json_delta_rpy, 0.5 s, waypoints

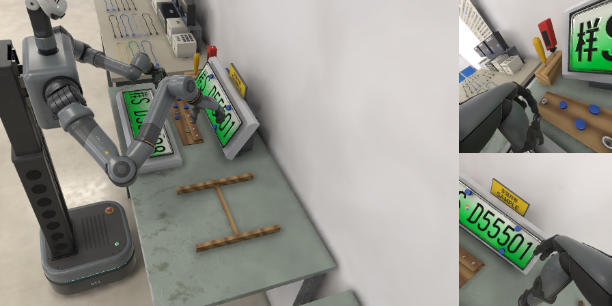R 560 -250 266, 1 9 -100, 100 1 1, 80, tips 17 -2 124, 28 95 125, 6 95 125, -17 95 121. L 506 243 98, 15 -10 -98, -59 -81 0, 5, tips 17 -30 108, 25 -59 109, 6 -45 65, -13 -42 58. Base. Camera 129 -1348 1209, 33 65 -69, 92 -37 9

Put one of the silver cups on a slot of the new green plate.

{"right": {"position": {"x": -0.3, "y": -0.1, "z": -0.6}, "rotation": {"roll": 0.1, "pitch": 0.3, "yaw": 0.0}, "grip": 0.84, "thumb": {"thumb_x": -0.2, "thumb_y": 0.9, "thumb_z": 0.1}, "index": {"index_x": -0.1, "index_y": -0.2, "index_z": 0.3}, "middle": {"middle_x": 0.0, "middle_y": 0.1, "middle_z": 0.0}, "ring": {"ring_x": 0.5, "ring_y": -0.1, "ring_z": 0.0}}, "left": {"position": {"x": -63.9, "y": -62.8, "z": 0.0}, "rotation": {"roll": -0.2, "pitch": 0.3, "yaw": -9.2}, "grip": 0.00, "thumb": {"thumb_x": 1.3, "thumb_y": -2.9, "thumb_z": -1.1}, "index": {"index_x": 0.0, "index_y": 2.9, "index_z": -1.5}, "middle": {"middle_x": 0.0, "middle_y": -0.1, "middle_z": 0.0}, "ring": {"ring_x": 0.2, "ring_y": 0.8, "ring_z": 0.6}}, "base": {"forward": 0.2, "left": 0.0, "turn_left": 0.0}}
